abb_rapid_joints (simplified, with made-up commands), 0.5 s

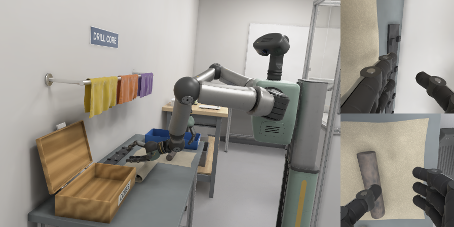R joints 112 36 -116 116 -71 10 -14, 475 -173 96, 0 0 -100, -100 -2 0, 44, tips 0 -32 145, 23 30 147, 0 30 147, -23 30 146. L joints 102 27 -141 110 -11 -67 -35, 672 150 70, 92 1 -39, 39 1 92, 35, tips 0 36 142, 23 -9 156, 0 -17 157, -23 -9 155. Torso joints 698. Base. Camera 209 1459 534, 21 -96 -17, -97 -23 7
T_ROB_R: MoveAbsJ [112.2,36.1,-116.4,115.5,-70.8,10.3,-14.2], v10, fine, tool0;
T_ROB_R: g_MoveTo 43.8;
T_ROB_R: Set_thumb [0.0,-31.7,144.7];
T_ROB_R: Set_index [23.0,29.9,146.5];
T_ROB_R: Set_middle [0.0,29.8,146.5];
T_ROB_R: Set_ring [-23.0,29.7,146.4];
T_ROB_L: MoveAbsJ [101.7,26.7,-141.0,109.9,-11.4,-67.5,-34.7], v10, fine, tool0;
T_ROB_L: g_MoveTo 34.7;
T_ROB_L: Set_thumb [0.0,35.5,142.4];
T_ROB_L: Set_index [23.0,-9.4,155.6];
T_ROB_L: Set_middle [0.0,-16.8,156.9];
T_ROB_L: Set_ring [-23.0,-8.9,155.3];
Set_torso [697.6];
Set_base [0.0,0.0,0.0];

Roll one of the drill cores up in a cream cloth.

T_ROB_R: MoveAbsJ [112.3,36.0,-116.4,115.5,-70.8,10.3,-14.2], v10, fine, tool0;
T_ROB_R: g_MoveTo 44.1;
T_ROB_R: Set_thumb [0.0,-31.8,144.6];
T_ROB_R: Set_index [23.0,30.0,146.5];
T_ROB_R: Set_middle [0.0,30.3,146.4];
T_ROB_R: Set_ring [-23.0,29.8,146.3];
T_ROB_L: MoveAbsJ [99.2,34.1,-133.7,120.8,-18.5,-73.9,-36.4], v150, fine, tool0;
T_ROB_L: g_MoveTo 35.0;
T_ROB_L: Set_thumb [0.0,35.4,142.5];
T_ROB_L: Set_index [23.0,-10.1,155.0];
T_ROB_L: Set_middle [0.0,-16.5,156.8];
T_ROB_L: Set_ring [-23.0,-8.0,155.1];
